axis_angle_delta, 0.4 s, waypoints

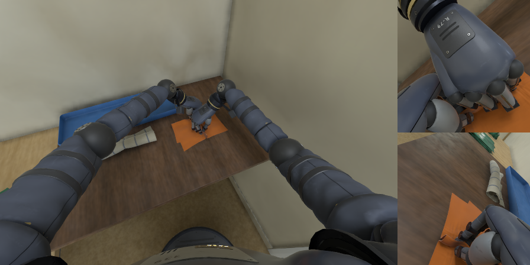R 567 -53 16, 0 0 -100, -29 96 0, 0, tips 14 36 125, 21 50 126, 5 51 125, -12 47 122, -28 49 109. L 647 -30 16, 0 -1 -100, -29 96 -1, 0, tips 16 -37 124, 22 -52 126, 4 -51 125, -12 -47 122, -28 -49 110. Base. Head -5 53. Camera 122 -6 605, 60 -5 -80, -8 -100 0

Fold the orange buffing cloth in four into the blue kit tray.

right position: 0.0 -0.1 1.5; rotation: -0.42 0.91 -0.08 0.3; thumb: 0.4 2.2 -0.8; index: -0.1 -1.2 -0.5; middle: 0.0 -0.5 -0.3; ring: 0.0 0.0 0.0
left position: 0.1 0.1 1.6; rotation: 0.77 0.63 0.10 0.2; thumb: 0.2 -2.2 -0.9; index: -0.2 1.2 -0.5; middle: 0.0 0.6 -0.3; ring: 0.0 0.0 0.0; little: 0.0 0.0 0.0
base: 0.0 0.0 0.0
